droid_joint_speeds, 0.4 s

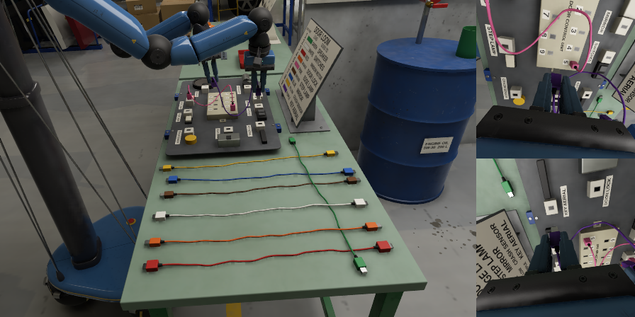R joints 1 39 67 7 -106 -76, 655 -204 181, 1 12 -99, -97 23 2, 18. L joints -30 26 90 2 -107 -75, 533 -53 179, 11 -10 -99, 96 -26 13, 18. Torso joints 801. Base. Camera 280 -1225 634, 23 79 -56, 95 -30 -4

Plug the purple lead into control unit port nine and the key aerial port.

[0.36, -0.13, -0.08, 0.71, 0.21, -0.24, 1.00, 0.45, -0.04, -0.26, 0.90, 0.12, -0.22, 1.00, 0.000, 0.000, 0.000, 0.000]
